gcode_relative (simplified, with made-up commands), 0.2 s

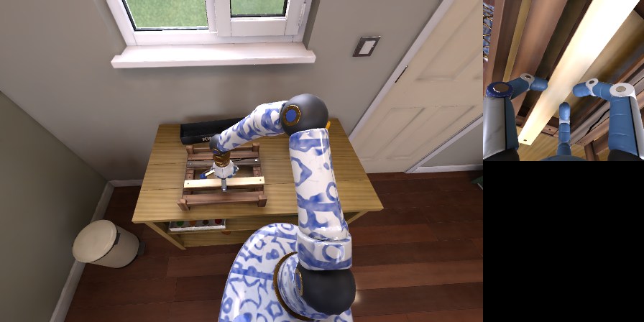R 412 307 63, 0 0 -100, 98 22 0, 38, tips 0 -35 136, 19 13 131, -19 13 131. Base. Camera 11 164 810, 57 10 -82, 17 -99 0

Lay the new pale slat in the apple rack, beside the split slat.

G91 G1 X-2.1 Y6.7 Z-1.3 A0.0 B0.0 C0.0 S23.6
